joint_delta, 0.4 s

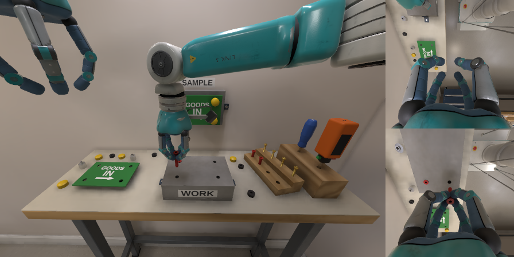R joints 82 10 -79 68 -97 82 120, 449 44 141, 0 0 -100, -70 71 0, 5, tips 0 -8 122, 10 0 122, 0 10 122, -8 0 122. L joints 86 61 -63 123 -76 95 -55, 359 189 329, 1 -1 -100, -71 -70 0, 30, tips 0 22 123, 22 0 123, 0 -22 123, -22 0 123. Torso joints 571. Base. Head 0 25. Camera 168 0 348, 91 0 -42, 0 -100 0

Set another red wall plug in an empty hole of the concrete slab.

R483488488482489483496495t500507496i489500494m500489494r511500494 L500500500500500500500499t500500500i500500500m500500500r500500500 E500500
